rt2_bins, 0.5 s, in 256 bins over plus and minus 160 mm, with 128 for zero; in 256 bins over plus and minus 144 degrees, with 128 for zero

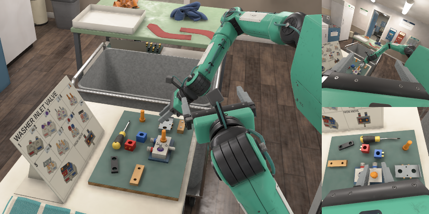R 492 -408 157, 60 -18 -78, -29 -96 0, 32. L 518 124 596, -14 -99 -7, -97 12 21, 110. Base. Camera 786 742 1028, -20 -80 -57, -98 22 4

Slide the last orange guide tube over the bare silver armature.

0 155 40 116 128 128 117 181 128 128 128 128 128 128 0 128 128 128
